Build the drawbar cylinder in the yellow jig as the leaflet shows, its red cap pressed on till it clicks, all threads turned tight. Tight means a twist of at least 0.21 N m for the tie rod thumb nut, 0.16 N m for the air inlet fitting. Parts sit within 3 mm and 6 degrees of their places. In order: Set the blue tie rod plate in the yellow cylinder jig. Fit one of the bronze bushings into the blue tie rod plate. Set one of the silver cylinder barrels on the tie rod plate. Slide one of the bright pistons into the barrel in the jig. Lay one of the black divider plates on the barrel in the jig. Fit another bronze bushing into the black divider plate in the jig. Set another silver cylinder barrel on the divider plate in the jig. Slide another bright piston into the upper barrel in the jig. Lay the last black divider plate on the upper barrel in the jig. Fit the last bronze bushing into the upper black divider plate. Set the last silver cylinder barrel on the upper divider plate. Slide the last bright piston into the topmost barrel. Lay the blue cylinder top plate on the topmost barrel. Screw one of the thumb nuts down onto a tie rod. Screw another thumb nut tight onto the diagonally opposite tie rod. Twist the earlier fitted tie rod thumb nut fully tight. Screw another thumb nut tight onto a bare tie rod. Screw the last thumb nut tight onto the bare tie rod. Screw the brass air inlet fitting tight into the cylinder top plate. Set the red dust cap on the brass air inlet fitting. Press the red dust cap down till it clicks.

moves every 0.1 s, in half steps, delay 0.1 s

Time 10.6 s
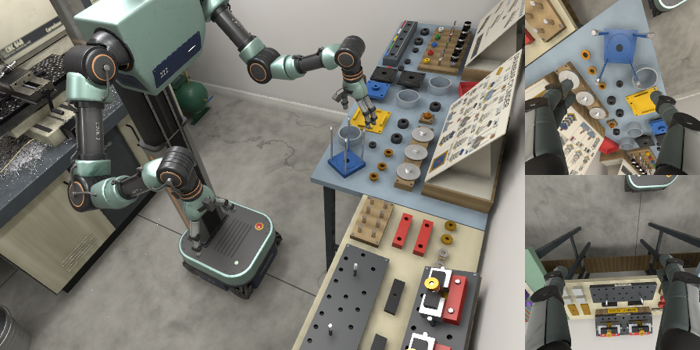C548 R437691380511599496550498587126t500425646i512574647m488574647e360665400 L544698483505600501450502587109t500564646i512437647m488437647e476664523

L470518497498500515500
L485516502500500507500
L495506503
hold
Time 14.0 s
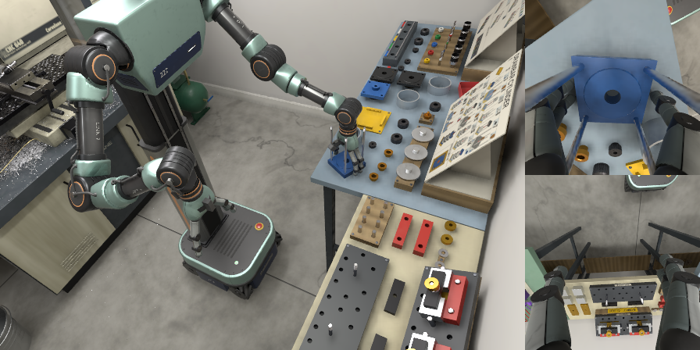C548 R437691380511599496550498587126t500425646i512574647m488574647e360665400 L541750482500600500450500587109t500564646i512437647m488437647e479661523

hold
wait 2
Lt500490500i500508500m500508500
Lt500487500i500511500m500511500
Lt500489500i500511500m500511500
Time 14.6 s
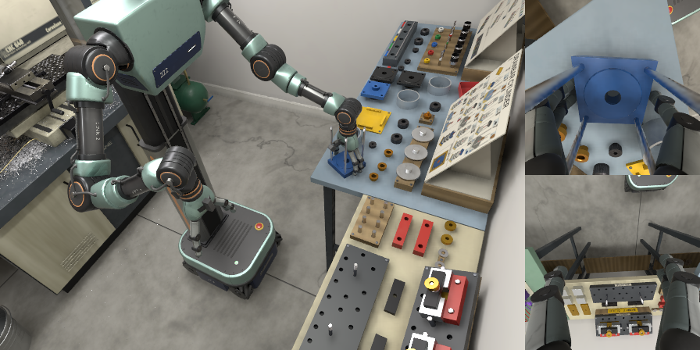C548 R437691380511599496550498587126t500425646i512574647m488574647e360665400 L541751482500600500450500587096t500557645i512444647m488444647e479661523

Lt500503500i500499500m500499500
L498496504t500490502i500509501m500509501
Lt500473501i500520501m500520501
Lt500462497i500529499m500529499
hold
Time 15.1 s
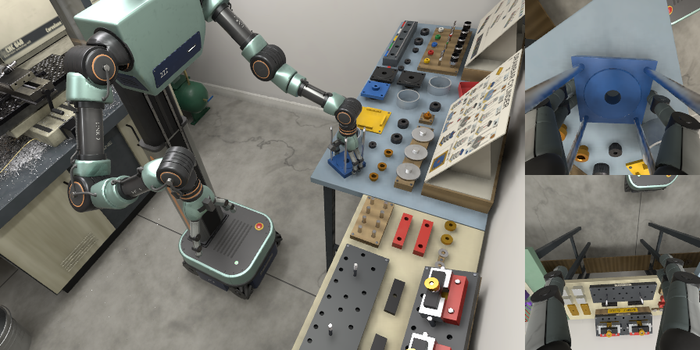C548 R437691380511599496550498587126t500425646i512574647m488574647e360665400 L541750482500600500450500587093t500555646i512445647m488445647e479662523

Lt500462495i500532498m500531498
Lm500532498
L499490503t500463495
L498472504
L500448512499498498500
L499422526499496498500
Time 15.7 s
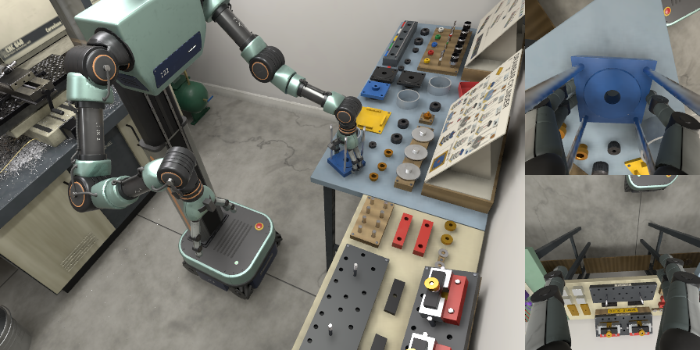C548 R438691380511599496550498587126t500425646i512574647m488574647e359665400 L541746483500600500450500586093t500555646i512445647m488445647e476665525

L496414551500492500500
L492426577500488500500
L494450595500486500500
L494468606500484500500
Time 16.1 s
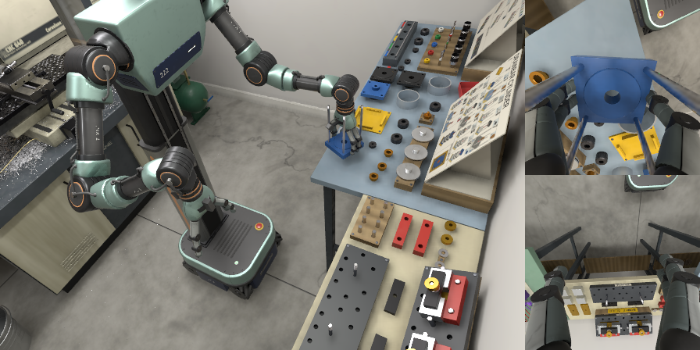C548 R437691380511599496550498587126t500425646i512574647m488574647e359664400 L539732500500600500442500581093t500555646i512445647m488445647e469674537

L496476605500484500500
L495478608500482500500
L494480606500484500500
L492480607500484500500
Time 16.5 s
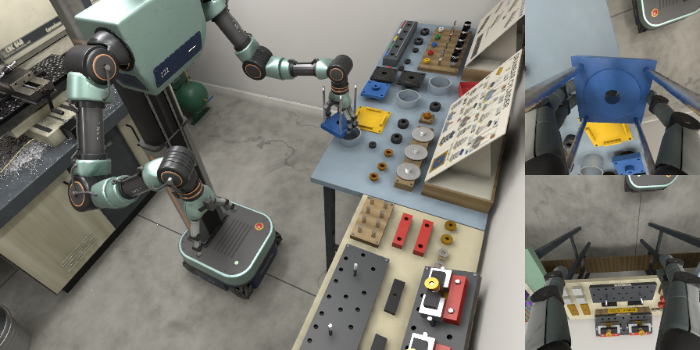C548 R437691380511599496550498587126t500425646i512574647m488574647e360665400 L538729520500600500434500575093t500555646i512445647m488445647e467677556

L490480608500484500500
L490478608500482500500
L491478606500484500500
L491478606502484499500
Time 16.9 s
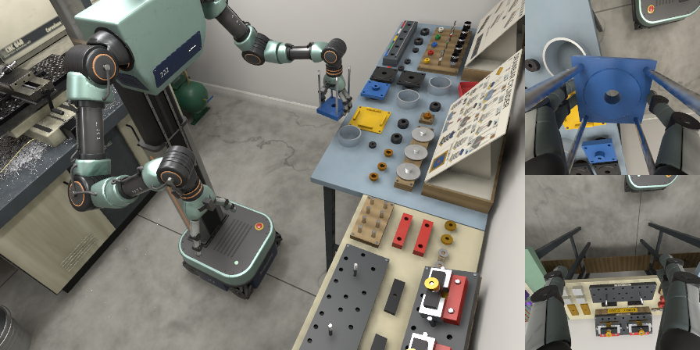C548 R437691380511599496550498587126t500425646i512574647m488574647e360665400 L537726542500600499425500566093t500555646i512445647m488445647e466674580

L492488596502486499500
L493508574500488500500
L494524552501492502500
L495532526501496502500
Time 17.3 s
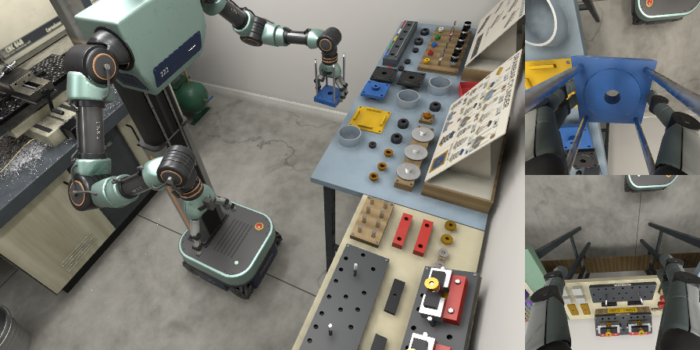C548 R437691380511599495550498587126t500425646i512574647m488574647e360665400 L535729559500600500419500559093t500555646i512445647m488445647e465667596

L497524507
L496510500
L497496499
hold
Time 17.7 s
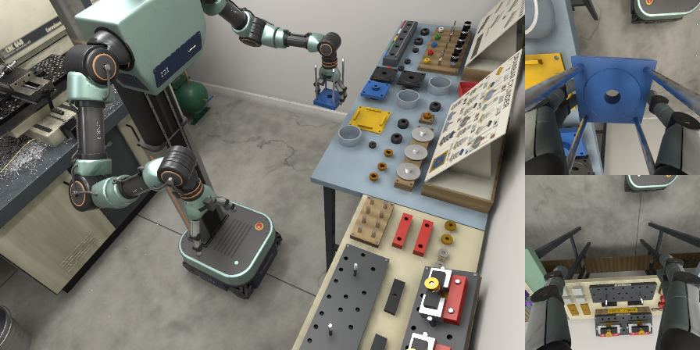C548 R437691380511599496550498587126t500425646i512574647m488574647e360665400 L535733560499600500419499559093t500555646i512445647m488445647e464668595

hold
hold
hold
L498492497
L495490496
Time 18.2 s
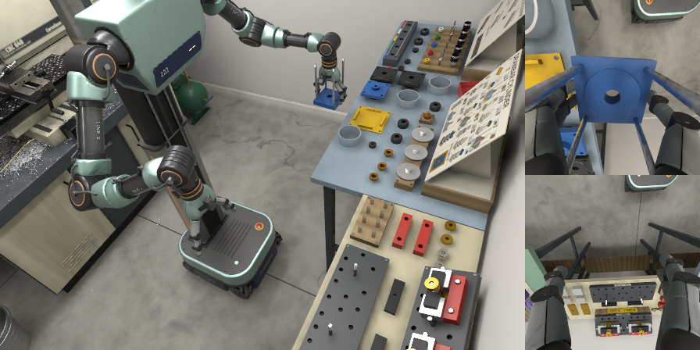C548 R437691380511599496550498587126t500425646i512574647m488574647e360665400 L535733560499600500419499559093t500555646i512445647m488445647e464668594

hold
hold
hold
B502500501
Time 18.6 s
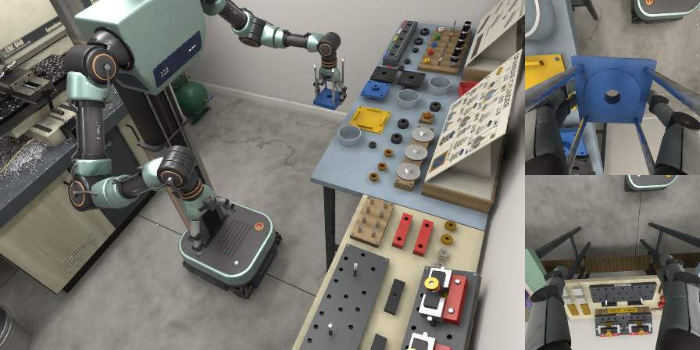C548 R437691380511599496550498587126t500425646i512574647m488574647e360665400 L535733560499600500419500559093t500555646i512445647m488445647e464668594

B511499503
L499494498 B523496506
B536493510
B547491513
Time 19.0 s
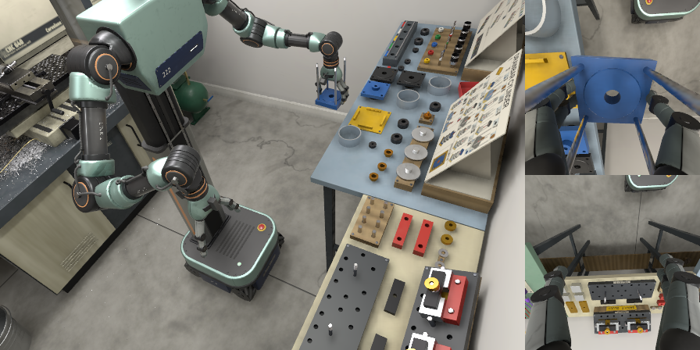C548 R445690377512599495548499588126t500425646i512574647m488574647e369665394 L540733558500600500418500557093t500555646i512445647m488445647e469668590

R505506490503500501500 B554490515
B558489516
B559489517
B556489516
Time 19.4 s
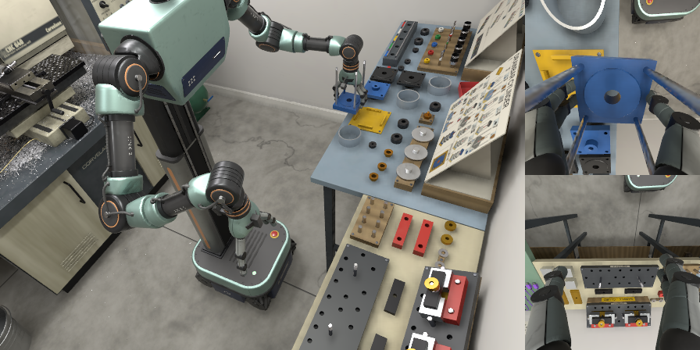C548 R476692360511599497544498590126t500425646i512574647m488574647e393665377 L561733546499600500415499553093t500555646i512445647m488445647e485668577

B551490515
B543492512
B533494510
B521496506
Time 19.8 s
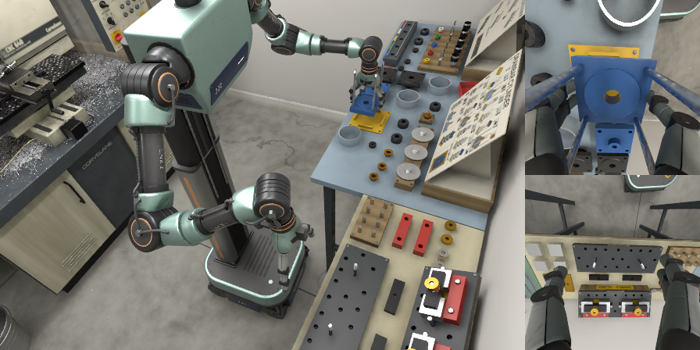C548 R494692352511599498540498591126t500425646i512574647m488574647e412664364 L573733541499600500413499550093t500555646i512445647m488445647e496668569

B508499503
L491490505
hold
hold
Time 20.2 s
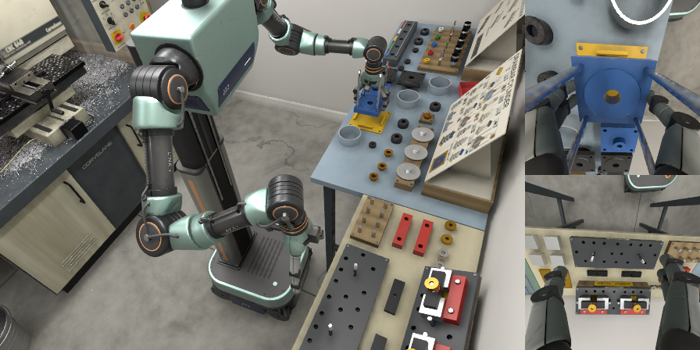C548 R494691353511599497540498592126t500425646i512574647m488574647e414664363 L572733542500600500413500550093t500555646i512445647m488445647e498668569

hold
hold
hold
hold
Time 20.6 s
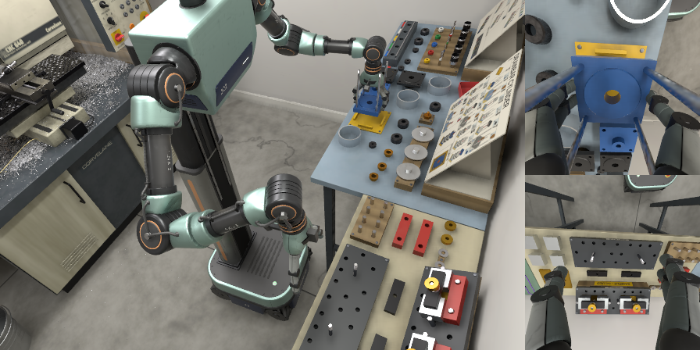C548 R495692352511599498540498592126t500425646i512574647m488574647e415665364 L573733541499600500413499550093t500555646i512445647m488445647e498668568

hold
hold
R496498500
L499502498
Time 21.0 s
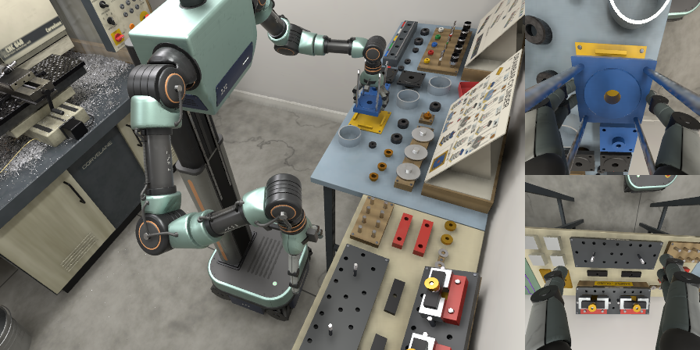C548 R495691353511599497540498592126t500425646i512574647m488574647e415664364 L573733542499600500413500550093t500555646i512445647m488445647e498668568

L502520496
L502534496
L502538499
L499526498
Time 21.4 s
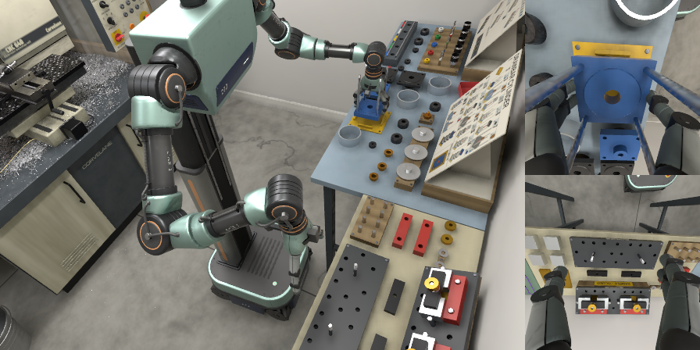C548 R495691352511599497540498592126t500425646i512574647m488574647e415664364 L574742541499600500413499550093t500555646i512445647m488445647e498671564

L497508499
hold
hold
hold
hold
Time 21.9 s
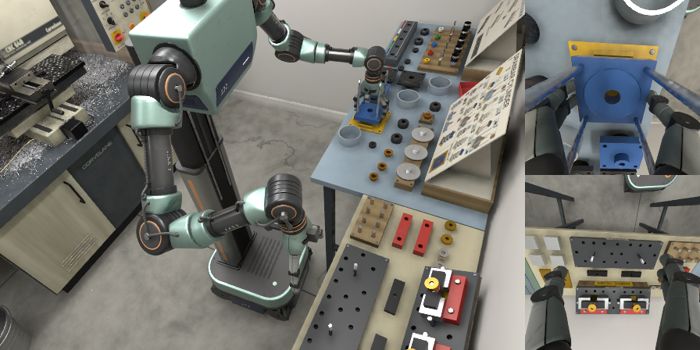C548 R495691353511599497540498592126t500425646i512574647m488574647e415664364 L574743541499600500413499550093t500555646i512445647m488445647e498672563

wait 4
L498502501
L499512503
L499514503
L500510500
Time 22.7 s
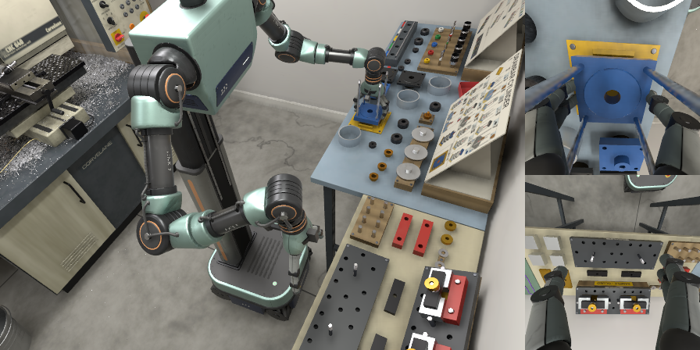C548 R495691353511599497540498592126t500425646i512574647m488574647e415664364 L574746542499600500413499550093t500555646i512445647m488445647e498672561

L499506498
L497506499
hold
hold
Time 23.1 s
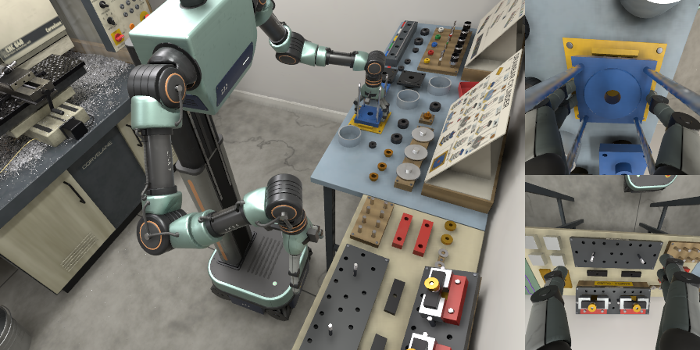C548 R495691352511599497540498592126t500425646i512574647m488574647e415664364 L574747541500600500413500550093t500555646i512445647m488445647e498672560

hold
L496504500501502502500t500472499i500524500m500524500
Lt500490501i500508501m500508501
Lt500501500i500499500m500499500
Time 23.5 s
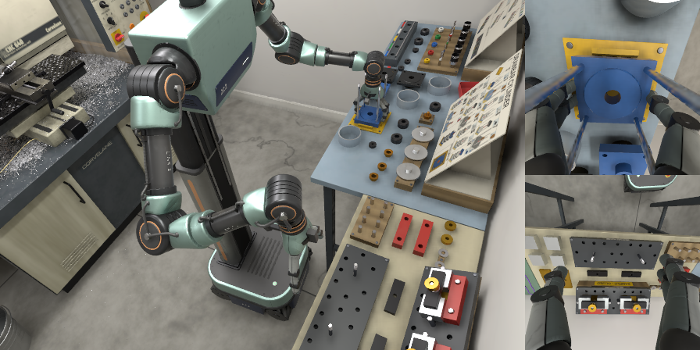C548 R495691352511599497540498592126t500425646i512574647m488574647e415665364 L574748542501600499414501550094t500556646i512445647m488445647e498673561

Lt500502500i500498500m500498500
L497502499t500502500i500497500m500497500
L498498501t500503500i500496500m500496500
L498488501t500506499i500493500m500493500
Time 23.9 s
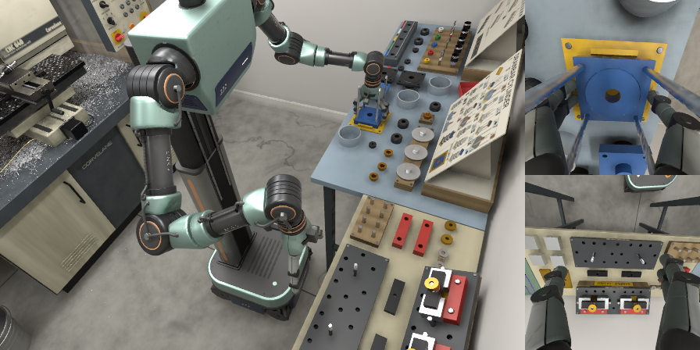C548 R495691352511599498540498592126t500425646i512574647m488574647e416665364 L574748541500600500414500550101t500559646i512442647m488442647e498673560

L498476501t500506499m500493500
L497470502t500502500i500499500m500499500
L496470500
L497480499
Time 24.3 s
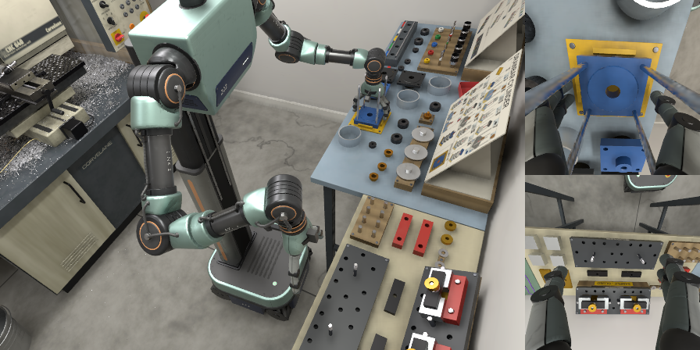C548 R495691352511599497540498592126t500425646i512574647m488574647e415665364 L574743542500600500414500550110t500564646i512437647m488437647e498671563

Lt500499500
L500498500
hold
L498494501t500496500i500503500m500503500
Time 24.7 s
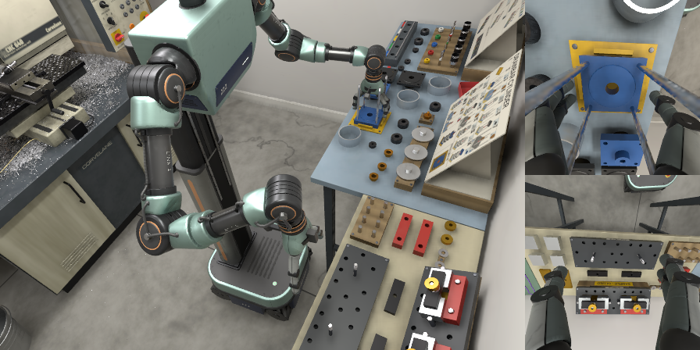C548 R495691352511599497540498592126t500425646i512574647m488574647e415665364 L574742541500600500414500550107t500562646i512438647m488438647e498671563

L498480501t500489500i500511500m500511500
L498462501i500511500m500511500
L498434501t500492500i500511500m500511500
L498408501t500495500i500511500m500511500
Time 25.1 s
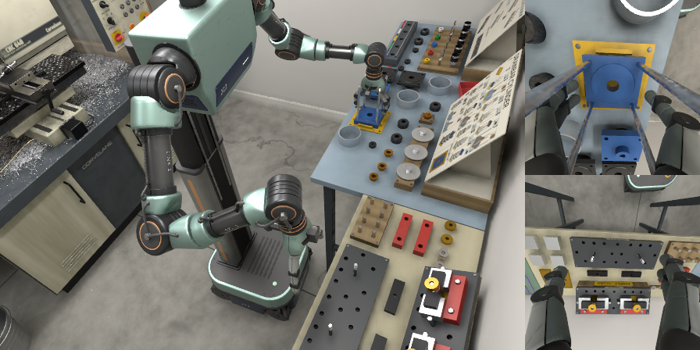C548 R495691352511599497540498592126t500425646i512574647m488574647e415665364 L574734541500600500414500550085t500552646i512449647m488450647e499669567

L498394501t500496500i500511500m500511500
L498392501t500494500i500511500m500511500
L498390501t500493500i500512500m500512500
L499392498500498500500t500492500i500512500m500511500
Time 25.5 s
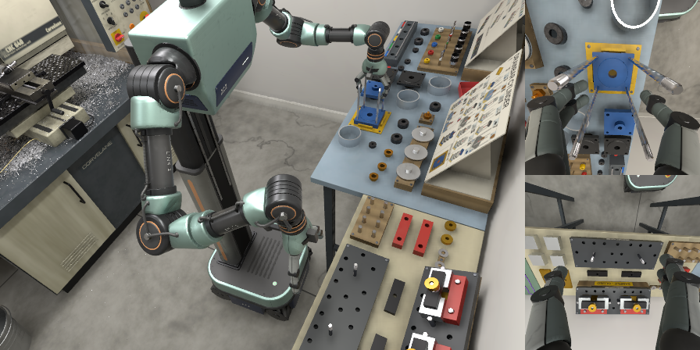C548 R495691352511599497540498592126t500425646i512574647m488574647e415665364 L574711541500600500414500551065t500546646i512463647m488463647e503659577

L497408488498494501500t500492500i500505500m500505500
L497424472498492501500t500489500i500504500m500504500
L495464449500486500500t500499500
L494500429500480500500t500492498i500509498m500510498
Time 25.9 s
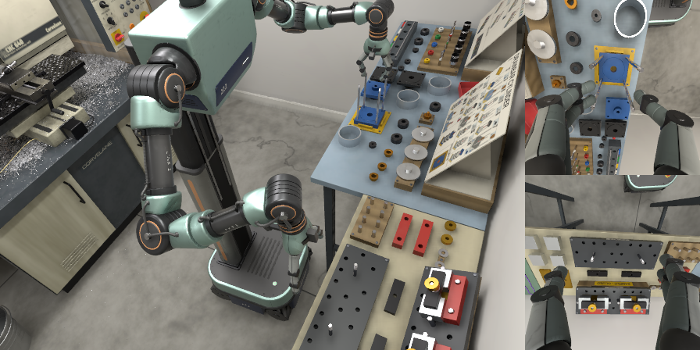C548 R495691353511599497540498592126t500425646i512574647m488574647e415665364 L574696537500600500411500546049t500536646i512469647m488469647e508657576

L491528412499476498500t500496500i500501500m500501500
L491540407498474497500t500495500m500499500
L491548403497474495500
L492550405498474497500t500498500i500499500
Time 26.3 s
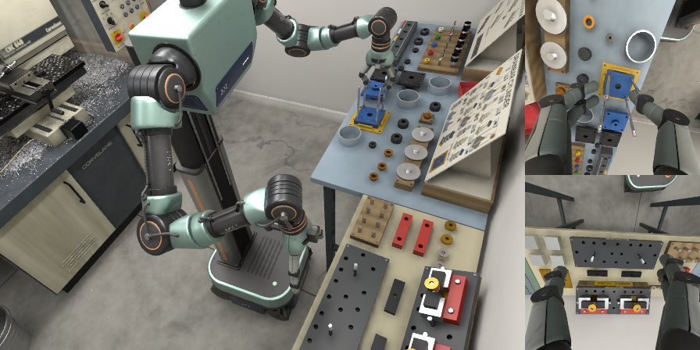C548 R495691352511599497540498592126t500425646i512574647m488574647e415665364 L573704516502600499404502528042t500531645i512471647m488472647e506673553

L492550405501472502500t500499500
L493546406503472505500
L493548404502474503500
L494548405501474502500
